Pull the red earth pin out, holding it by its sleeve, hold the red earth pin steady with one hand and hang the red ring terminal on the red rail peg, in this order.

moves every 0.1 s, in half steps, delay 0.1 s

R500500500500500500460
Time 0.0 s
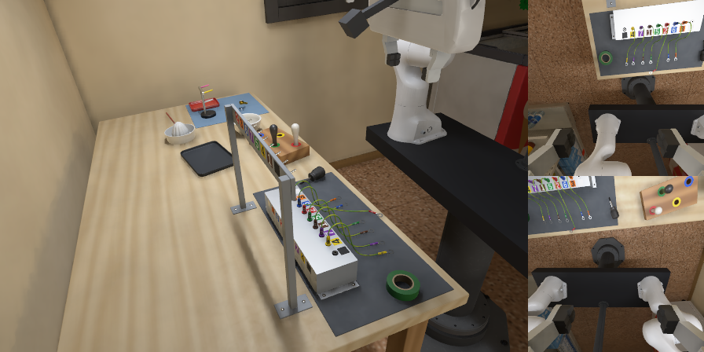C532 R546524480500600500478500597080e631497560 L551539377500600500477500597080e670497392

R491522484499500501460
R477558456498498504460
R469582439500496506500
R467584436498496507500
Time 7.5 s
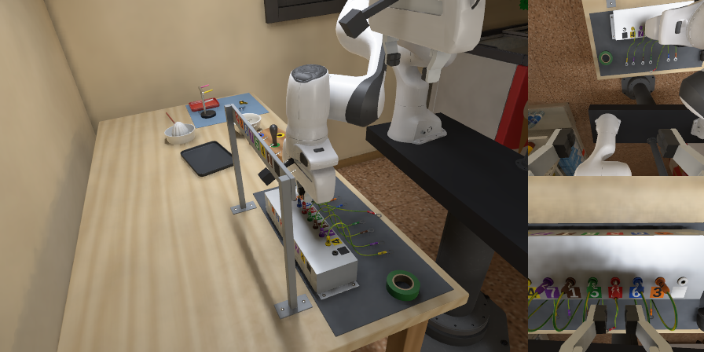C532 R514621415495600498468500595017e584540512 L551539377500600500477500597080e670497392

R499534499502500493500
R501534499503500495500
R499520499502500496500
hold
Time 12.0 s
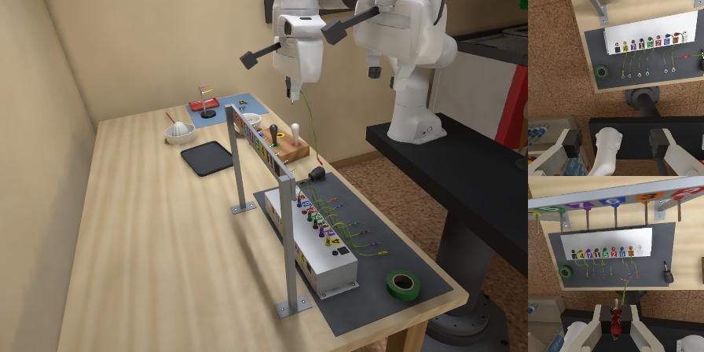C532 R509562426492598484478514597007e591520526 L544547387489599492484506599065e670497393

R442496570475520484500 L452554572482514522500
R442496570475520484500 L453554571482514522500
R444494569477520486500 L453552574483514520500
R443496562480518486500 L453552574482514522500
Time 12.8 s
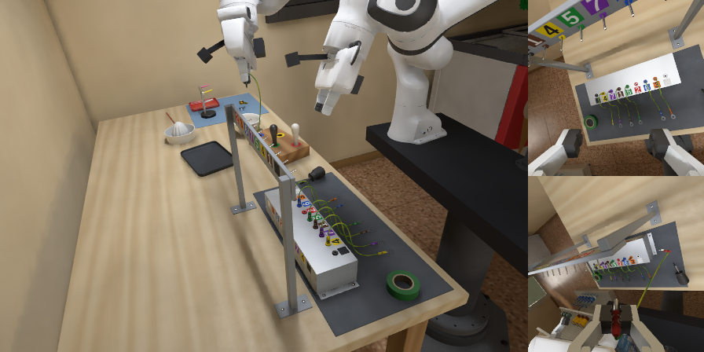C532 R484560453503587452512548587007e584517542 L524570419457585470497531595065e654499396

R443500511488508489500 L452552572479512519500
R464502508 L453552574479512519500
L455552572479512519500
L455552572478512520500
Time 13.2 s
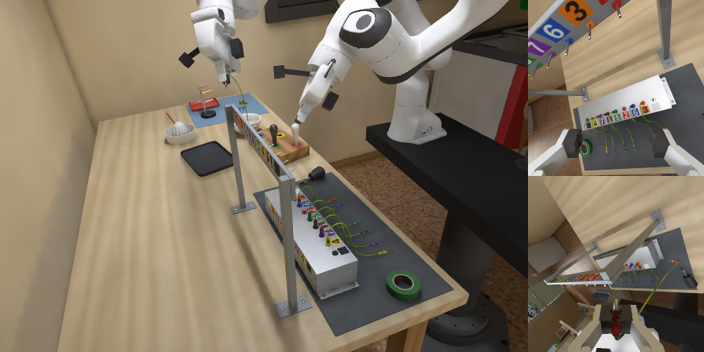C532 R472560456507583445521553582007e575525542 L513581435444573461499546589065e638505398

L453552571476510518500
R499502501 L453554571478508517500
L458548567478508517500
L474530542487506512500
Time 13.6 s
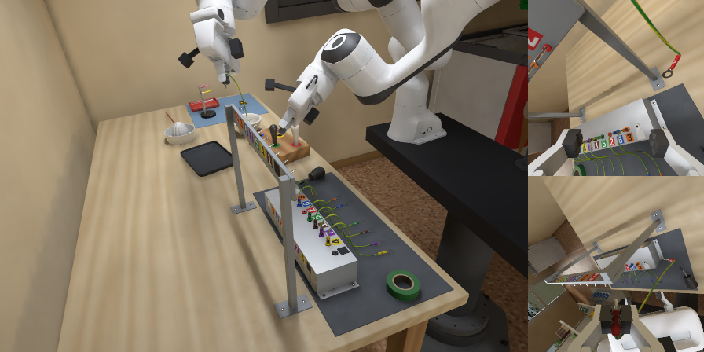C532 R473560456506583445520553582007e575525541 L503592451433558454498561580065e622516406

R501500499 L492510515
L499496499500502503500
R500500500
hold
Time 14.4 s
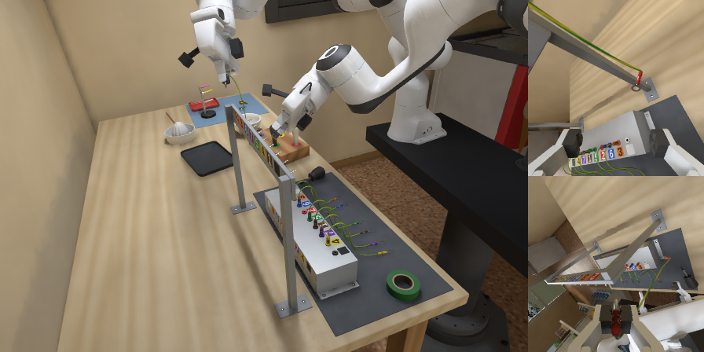C532 R473560456506583445520553582007e575525541 L500596456428551453497565576065e618521410

hold
hold
hold
hold
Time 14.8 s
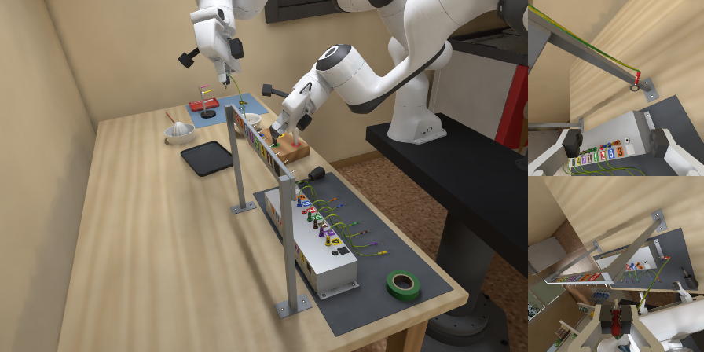C532 R473560455506583445520553582007e575526541 L500596456428551453497565576065e618521410

hold
hold
L494500503499498499460
L471508513495490491460
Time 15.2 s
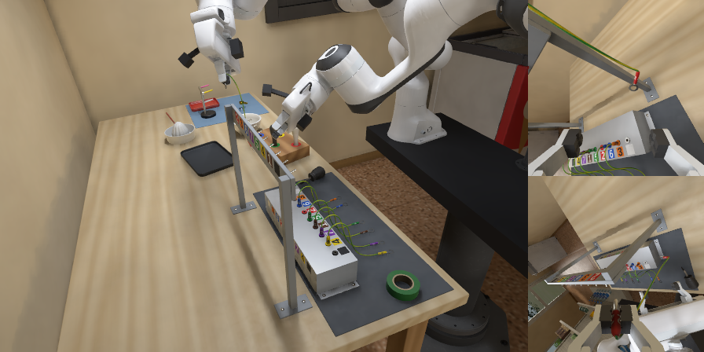C532 R473560455506583445520553582007e575526541 L500596456428551453497565576065e618521410

L448518525491480484460
L440522526491478484500
L449520518492482488475
L463520501493490495500
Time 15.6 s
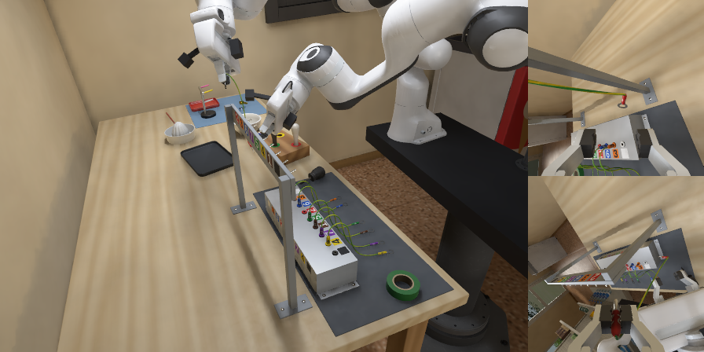C532 R473560456507583445520553582007e575526541 L490599460440556442495569572027e609535417

L475522487496496498500
L480518478499500501500
R501500499 L483518481
L489512488
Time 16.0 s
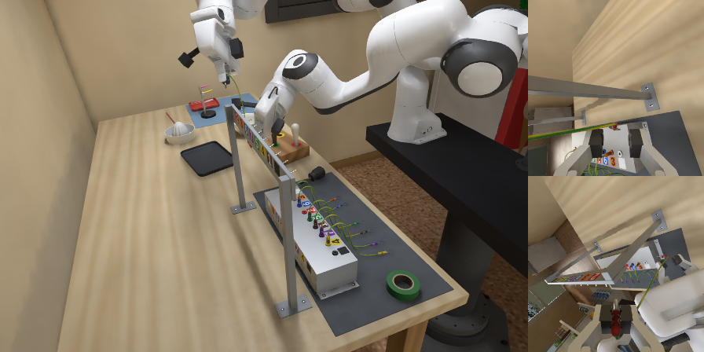C532 R473560456506583445520553582007e575525541 L483603459445556438494572570024e605546421

hold
R500500500
L500500500500500500476
hold
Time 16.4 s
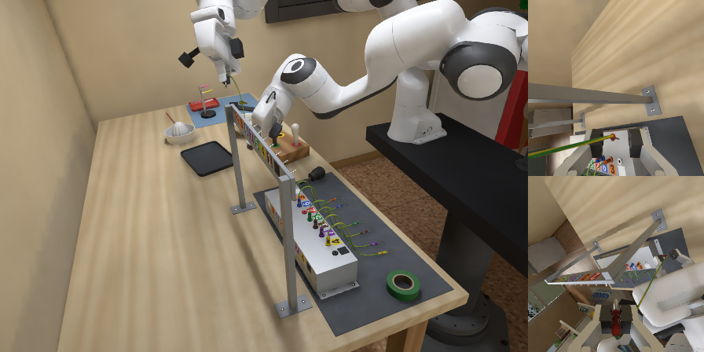C532 R473560455506583445520553582007e575525541 L482605457445555438494572570024e604546420

hold
hold
hold
hold
hold
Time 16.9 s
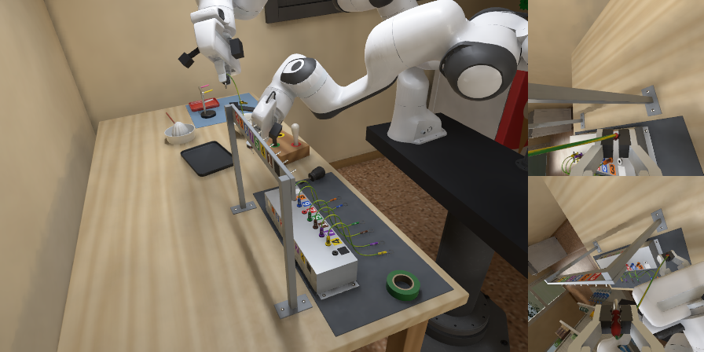C532 R473560455506583445520553582007e575525541 L482605457445555438494572570004e604546420

hold
hold
hold
L512488492479518495500
L523474487460536488500
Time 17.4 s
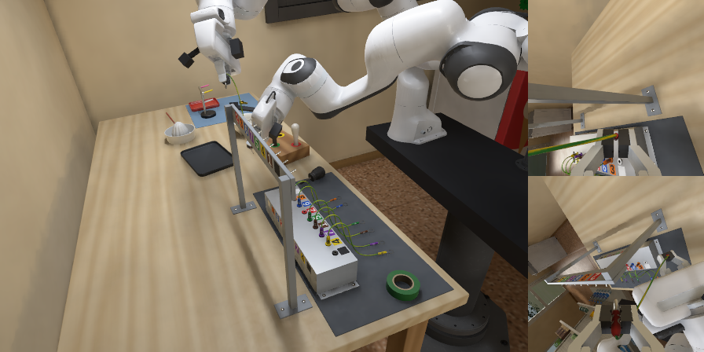C532 R473560455506583445520553582007e575525541 L482605457445556438494572570004e604546420

L529468485454542487500
L526470485451538487500
L522472480448534487500
L521470484448534487500
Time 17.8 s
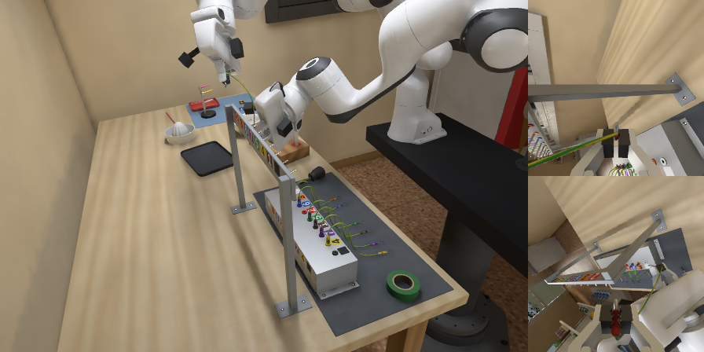C532 R473560456506583445520553582007e575525541 L488599454431539440518591538004e611533417

L517470483447530488500
L512470481445528490500e521470487
L510472481442524492500
L507470475441522494500
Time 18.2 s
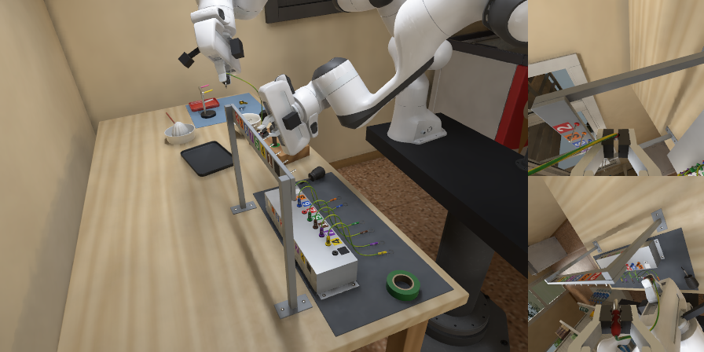C532 R473560456506583445520553582007e575525541 L492592450419521446531595491004e617524415

L503470479441520494500
L499470474441516494500
L496472474439512495500
L494470476439510498500
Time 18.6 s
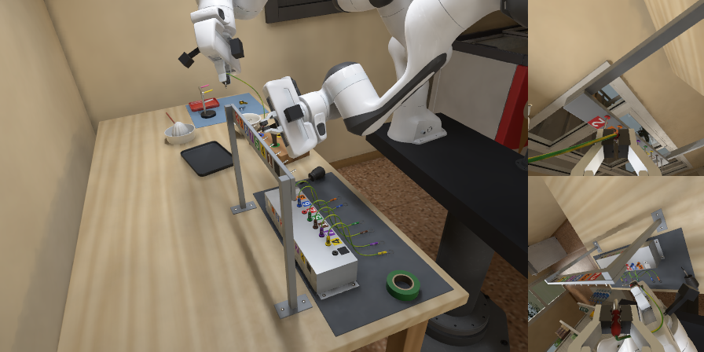C532 R473560455506583445520553582007e575525541 L492586444411501454530577444004e621520413

L493470474438508499500
L493472474442506501500
L495484486466504501500
L499496496490502501500
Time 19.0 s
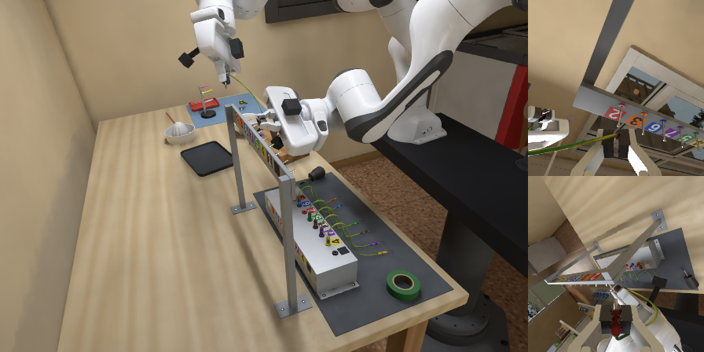C532 R473560455506583445520553582007e575525541 L491579439408482464526542413004e623518412

hold
L500500500
hold
L496504498
L492508497
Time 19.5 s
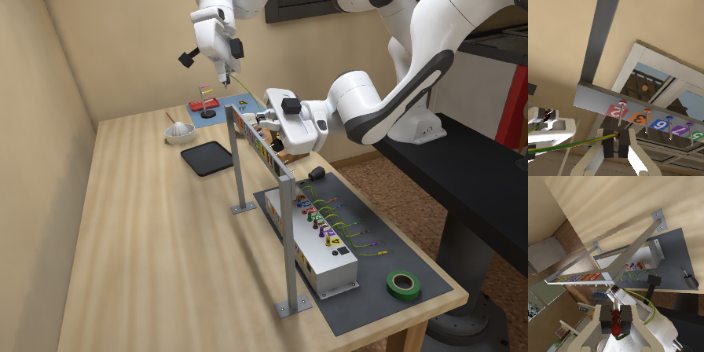C532 R473560455506583445520553582007e575525541 L491578438408480466525538411004e623517412

L489508494
L488506495
L485506495
L482508495
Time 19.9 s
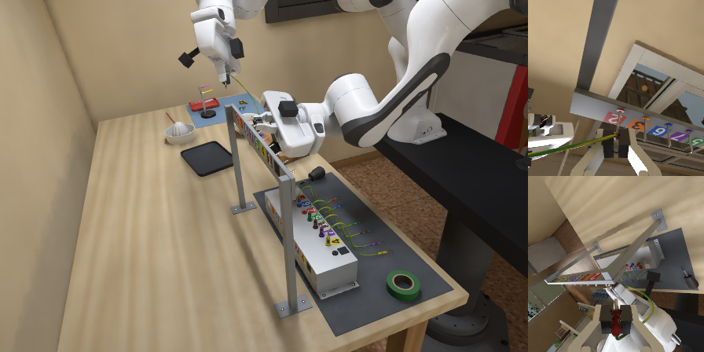C532 R473560455506583445520553582007e575525541 L489580437408480466525538411004e621519412

L479508492
L481512493
L488506495
hold
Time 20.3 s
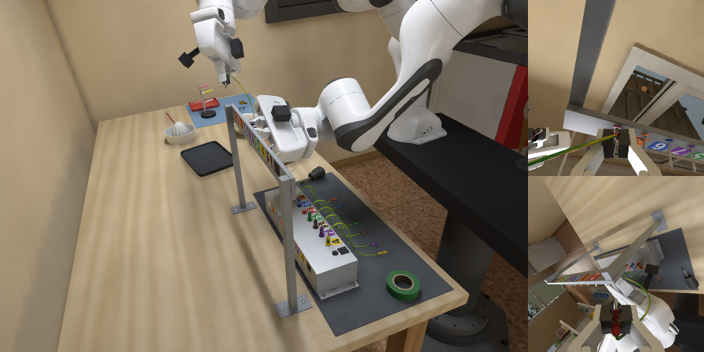C532 R473560455506583445520553582007e575525541 L484582436408480466525538411004e618522412

hold
hold
L500500500500500500513
hold
hold
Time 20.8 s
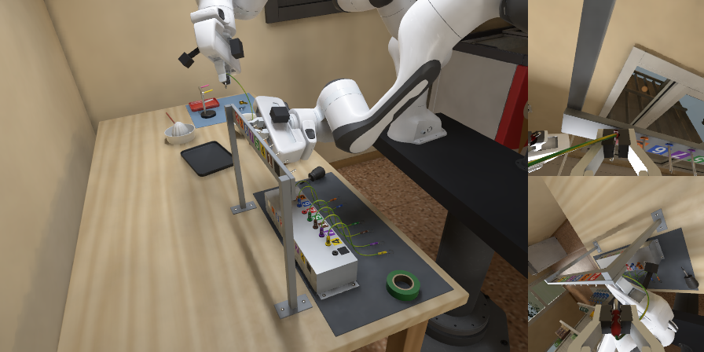C532 R473560455506583445520553582007e575525541 L484582436408480466525538411004e618522412

hold
L503500503
L521504508
L542506511500500500540
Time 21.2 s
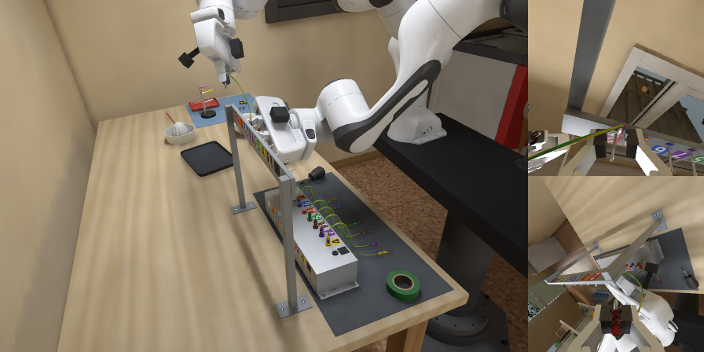C532 R473560455506583445520553582007e575525541 L484582436408480466525538411017e618522412

L554502497500500500540
L555494472500500500540
L559486442500498500523
L561480424
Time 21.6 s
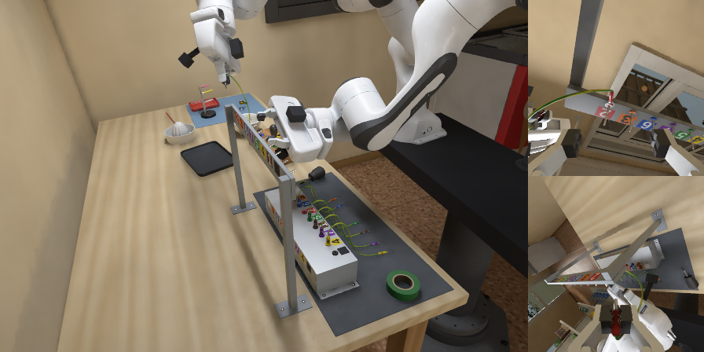C532 R473560455506583445520553582007e575525541 L493583436408480466525538411067e624516411

L564480416
L563480414
L563480414
R503504500501500501500 L563478414
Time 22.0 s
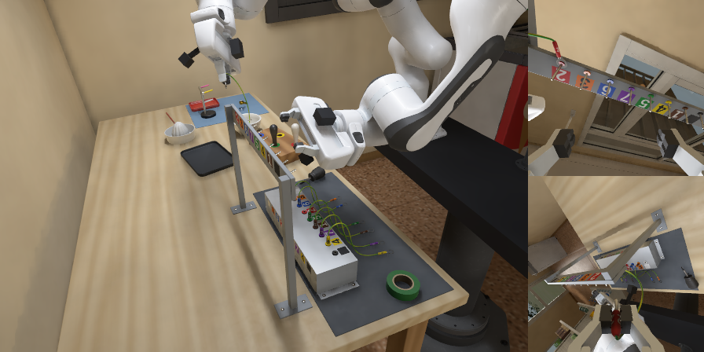C532 R473560456506583445520553582007e575525541 L507579420408480466525538411080e637506403

R525520507508494515500 L563480414
R550538514515488526500 L560482420
R560544513519488531500 L538488450
R553554509522488531500
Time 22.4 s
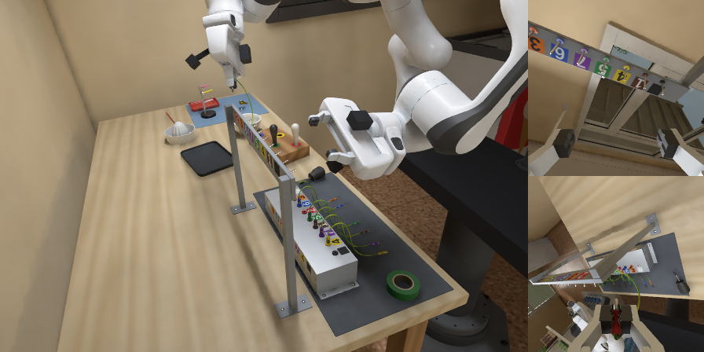C532 R478564457500586450511550586007e582518543 L523574399408480466525538411080e652500395

R540566497521486527500 L497500500
R531574481521486524500
R524580470520488522500 L500500500500500500500
R520584469519488521500
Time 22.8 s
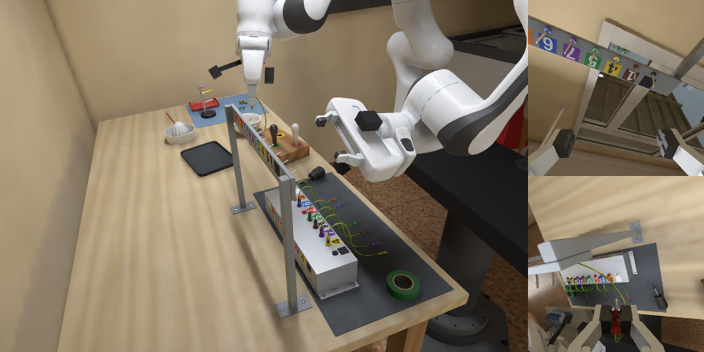C532 R487576457488591461494538592007e591512542 L524573397408480466525538411080e653499394

R518586466519488521500
R519586464520488520500
R519586464521488521500
R518584466519488521500
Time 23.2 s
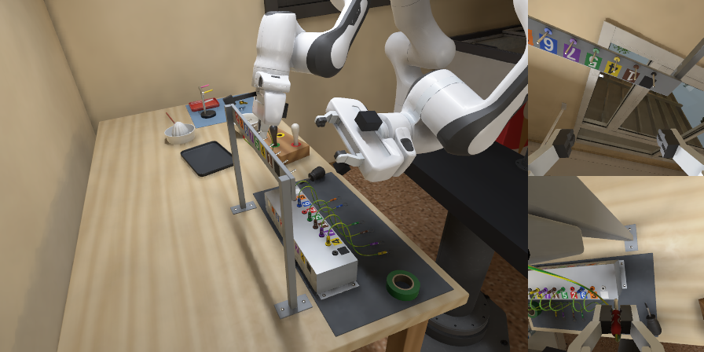C532 R492597449475594476479520596007e590516535 L524573397408480466525538411080e653499394

R515582465517488519500
R506574468515490516500
R493560471509494510500
R480550478504498504500
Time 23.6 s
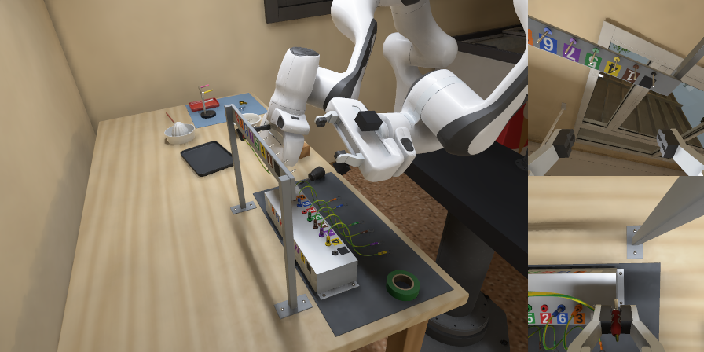C532 R495614441464592486469503595007e588523525 L524573397408480466525538411080e653499394

R473540479500500503500
R470538478
R467536478
R468534483
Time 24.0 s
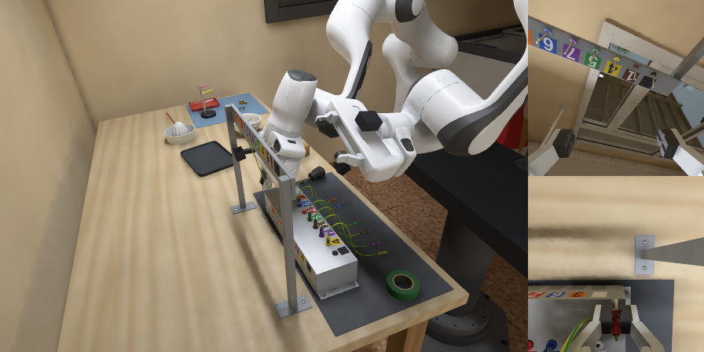C532 R490624436462592487468500595007e583532519 L524573397408480466525538411080e653499394

R482520489
R495506497
hold
hold
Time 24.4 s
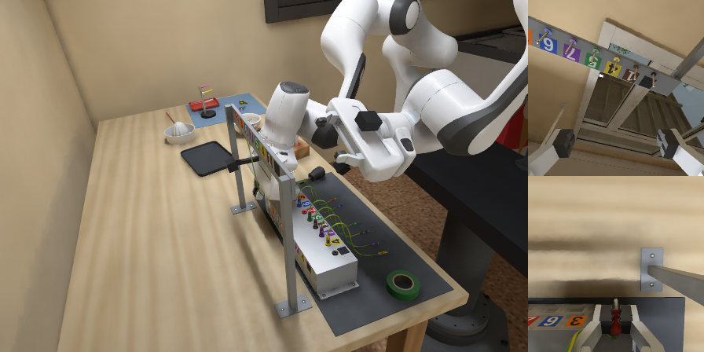C532 R485629433461591487468500595007e580539517 L524573397408480466525538411080e653499394

hold
hold
R499500501
hold
hold
R500500500
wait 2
R500500500500498500532
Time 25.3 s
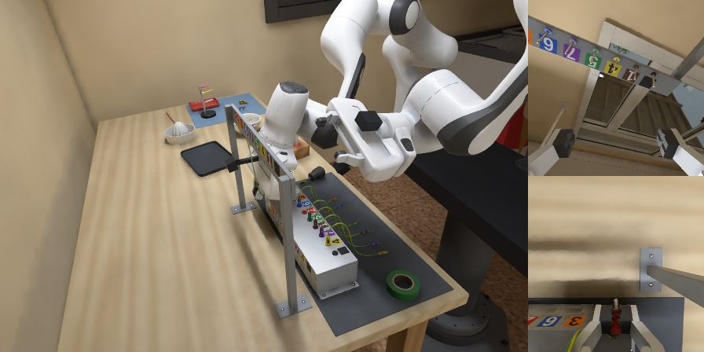C532 R485629434461591487468500595007e580539517 L524573397408480466525538411080e653499394

hold
hold
hold
hold
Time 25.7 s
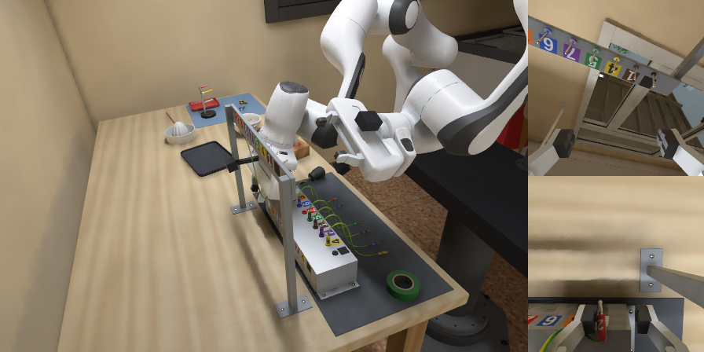C532 R485629434462591487468500595039e580539517 L524573397408480466525538411080e653499394

hold
hold
hold
hold
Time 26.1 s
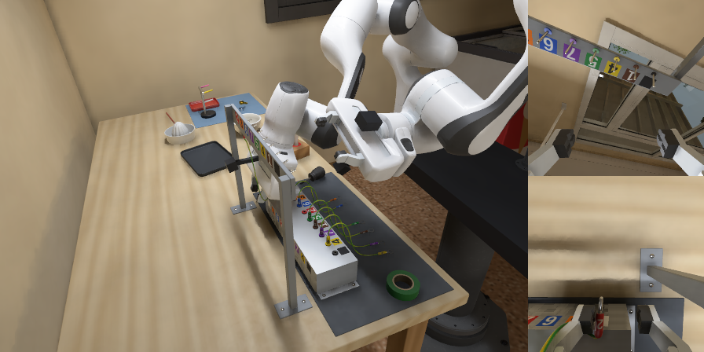C532 R485629434462591487468500595039e580539517 L524573397408480466525538411080e653499394

hold
hold
hold
hold
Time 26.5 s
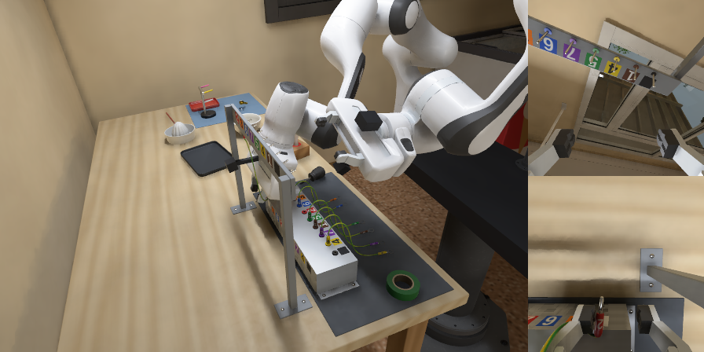C532 R485629434462591487468500595039e580539517 L524573397408480466525538411080e653499394

hold
hold
hold
hold
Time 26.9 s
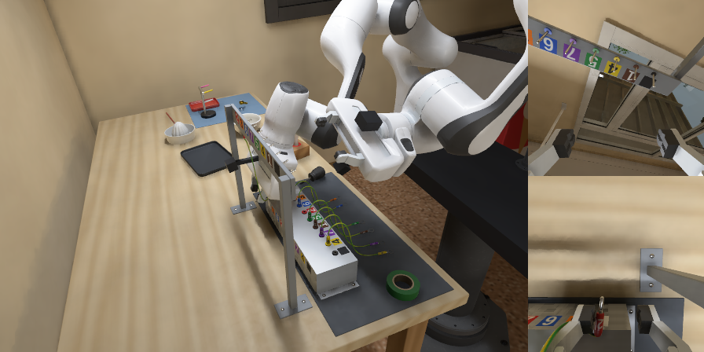C532 R485629434462591487468500595039e580539517 L524573397408480466525538411080e653499394

hold
R500482500497502511500
R501466501493502525500
R504456499491500529500
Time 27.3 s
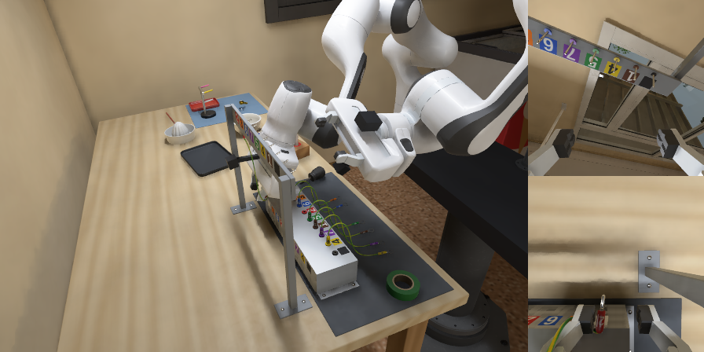C532 R485626434456588485468500595039e581537517 L524573397408480466525538411080e653499394

R501464501491498526500
R499478501495500515500
R500494500498500504500
hold
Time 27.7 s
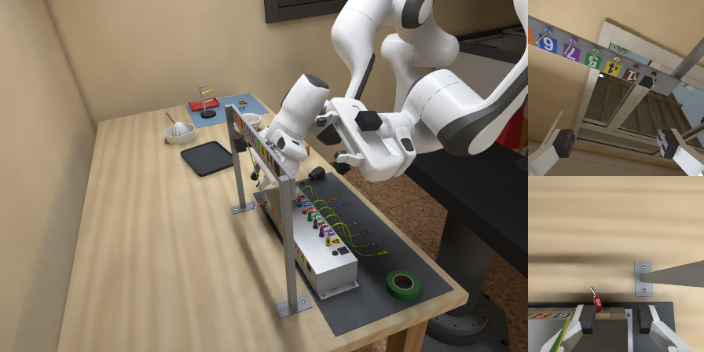C532 R485620434443580481468500595039e588532515 L524573397408480466525538411080e653499394

hold
hold
hold
hold
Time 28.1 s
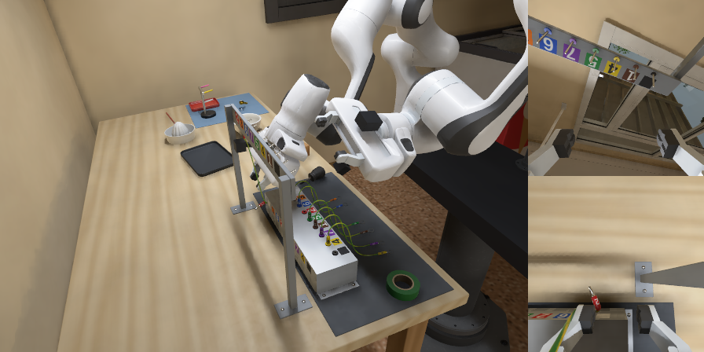C532 R485620434443580481468500595039e588532515 L524573397408480466525538411080e653499394

hold
hold
hold
hold
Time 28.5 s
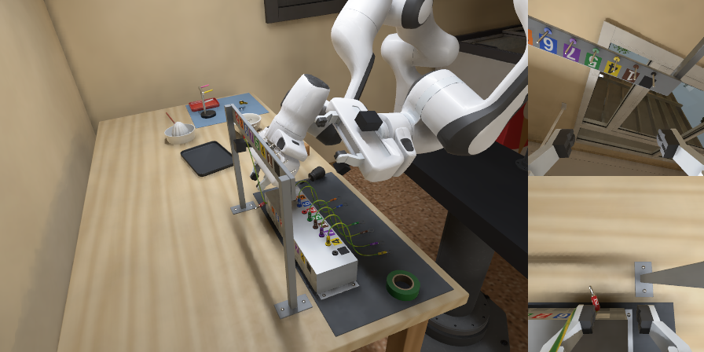C532 R485620434443580481468500595039e588532515 L524573397408480466525538411080e653499394

R512490513
R523480525
R527472530
R528476531501500499540
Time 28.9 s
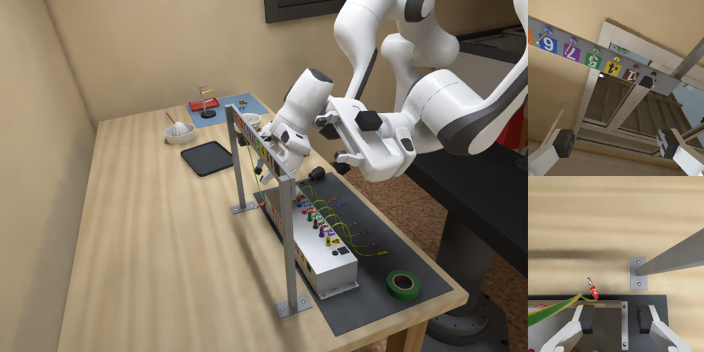C532 R489617437443580480468500595039e590529516 L524573397408480466525538411080e653499394

R533466537
R540450539
R546442542
R548440545
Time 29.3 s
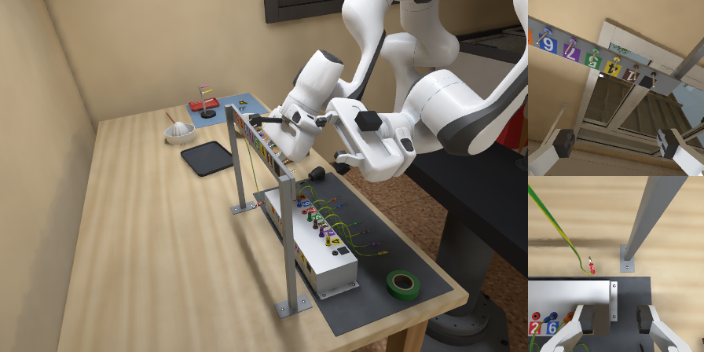C532 R497608446443580480468500595041e597519523 L524573397408480466525538411080e653499394

R548438548
R546442542
R528466526
hold
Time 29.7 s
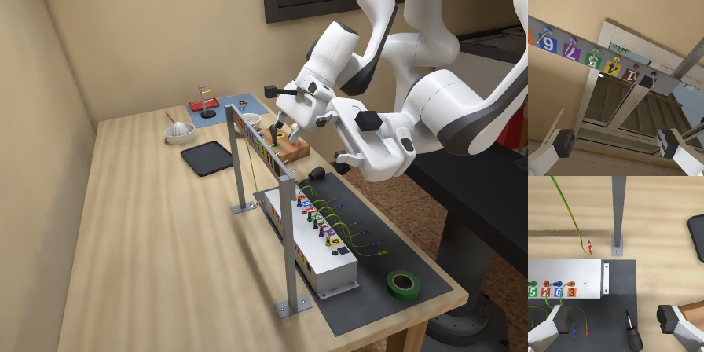C532 R507595455443579480468501595079e607507535 L524573397408480466525538411080e653499394

R500502500
L500500500
hold
hold
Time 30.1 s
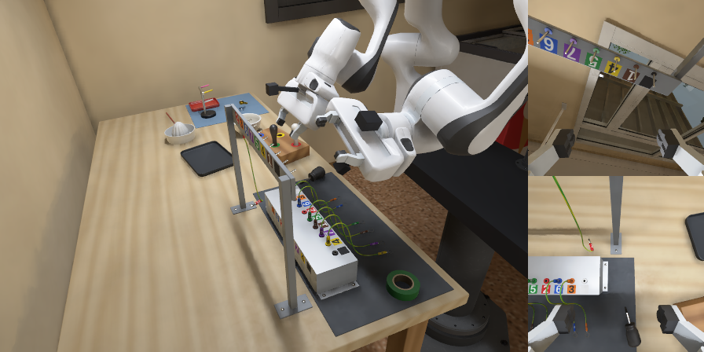C532 R507595456443580481468500595079e608506537 L524573397408480466525538411080e653499394

hold
hold
hold
hold
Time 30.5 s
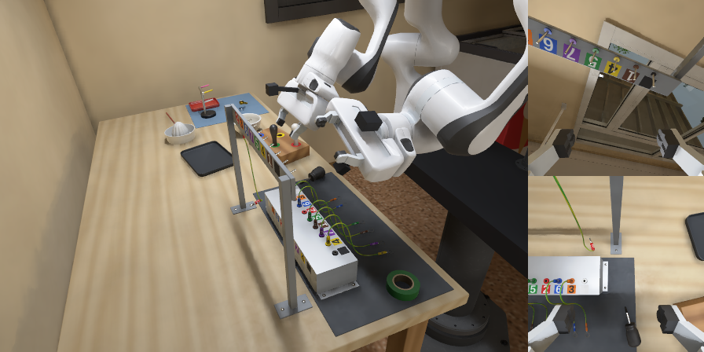C532 R507595456443580481468500595079e608506537 L524573397408480466525538411080e653499394

hold
hold
hold
hold
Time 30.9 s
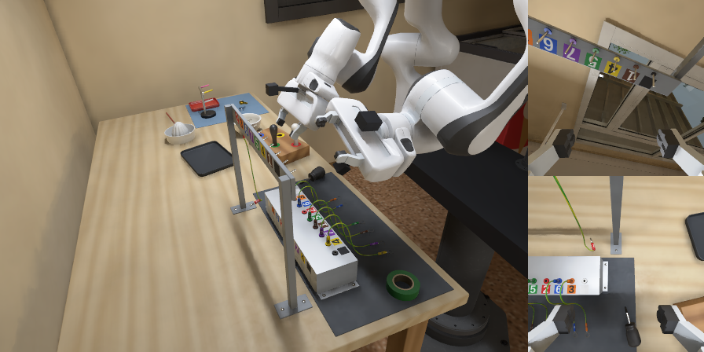C532 R507595456443580481468500595079e608506537 L524573397408480466525538411080e653499394

hold
hold
hold
hold
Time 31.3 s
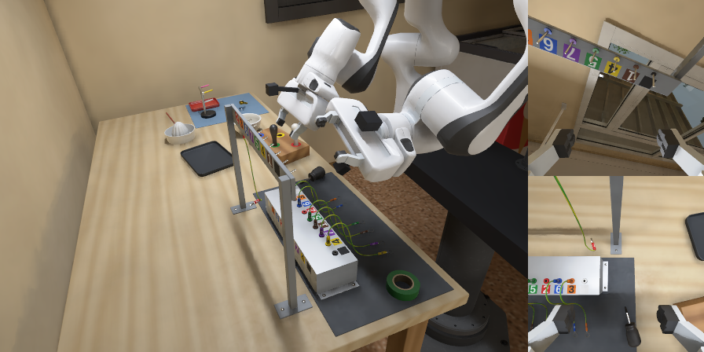C532 R507595456443580481468500595079e608506537 L524573397408480466525538411080e653499394

hold
hold
hold
hold
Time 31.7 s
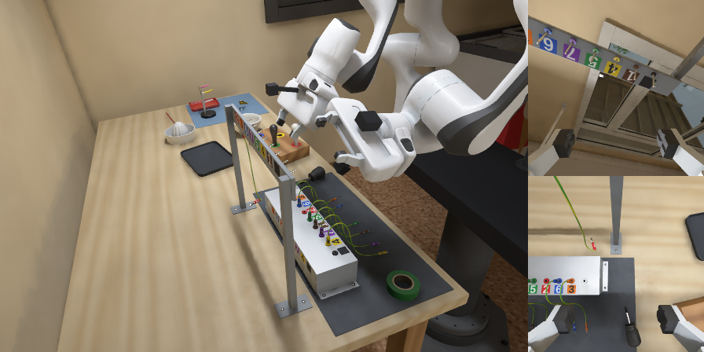C532 R507595456443580481468500595079e608506537 L524573397408480466525538411080e653499394

hold
hold
hold
hold
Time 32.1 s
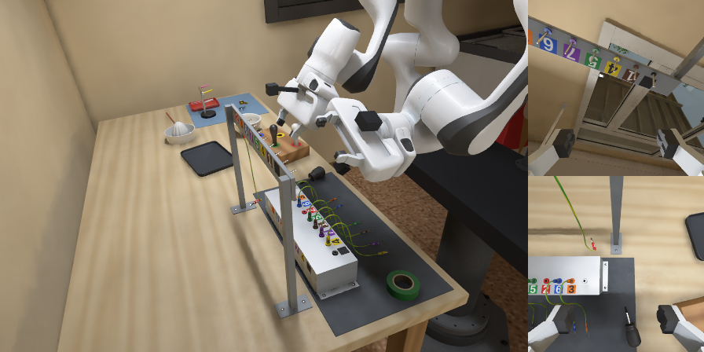C532 R507595456443580481468500595079e608506537 L524573397408480466525538411080e653499394

done
